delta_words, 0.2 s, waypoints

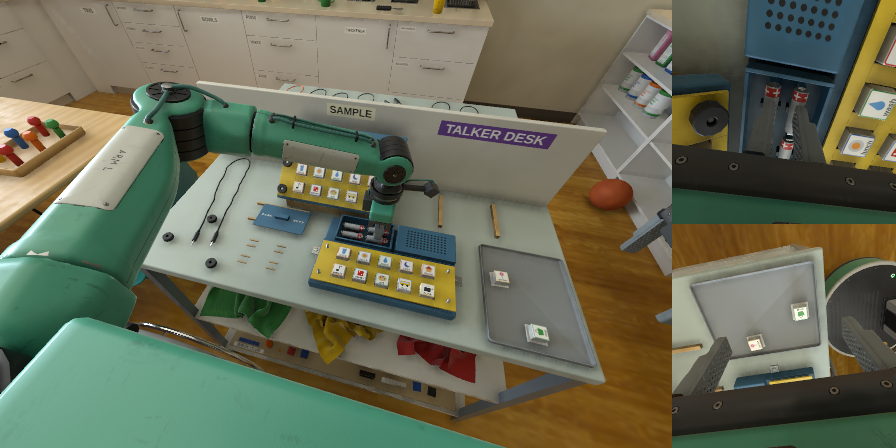R 458 354 199, -1 100 -1, -26 -1 -97, 110. L 104 520 423, 0 100 0, -25 0 -97, 18. Base. Camera 566, 0 76 65, 100 0 0

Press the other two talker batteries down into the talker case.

R right 0 tipaway 0 L down 11 near 1 tipaway 0 B500500500
